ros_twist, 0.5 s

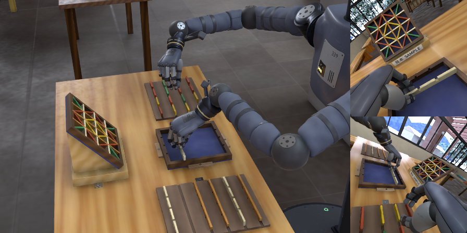R 539 -319 96, 0 34 -94, 57 77 28, 23, tips 15 28 124, 24 66 125, 6 67 125, -10 40 66, -22 39 59. L 588 -32 38, 10 -12 -99, -99 -2 -10, 1, tips 14 -38 125, 23 -54 125, 6 -54 126, -10 -42 57, -22 -41 52. Base. Camera 832 1222 929, -16 -84 -53, -98 20 -3

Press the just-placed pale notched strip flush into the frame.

right_twist: {linear: {x: 0.000, y: 0.000, z: 0.000}, angular: {x: 0.00, y: 0.00, z: 0.00}}
right_gripper: {position: 0.024}
right_thumb: {thumb_x: 0.000, thumb_y: 0.000, thumb_z: 0.000}
right_index: {index_x: 0.000, index_y: 0.000, index_z: 0.000}
right_middle: {middle_x: 0.000, middle_y: 0.000, middle_z: 0.000}
right_ring: {ring_x: 0.000, ring_y: 0.000, ring_z: 0.000}
right_little: {little_x: 0.000, little_y: 0.000, little_z: 0.000}
left_twist: {linear: {x: 0.000, y: 0.001, z: -0.011}, angular: {x: 0.00, y: 0.00, z: 0.00}}
left_gripper: {position: 0.000}
left_thumb: {thumb_x: 0.005, thumb_y: -0.028, thumb_z: -0.016}
left_index: {index_x: -0.003, index_y: 0.011, index_z: -0.006}
left_middle: {middle_x: 0.000, middle_y: 0.012, middle_z: -0.006}
left_ring: {ring_x: 0.000, ring_y: 0.000, ring_z: -0.002}
left_little: {little_x: -0.001, little_y: 0.000, little_z: -0.002}
cmd_vel: {linear: {x: 0.000, y: 0.000}, angular: {z: 0.000}}
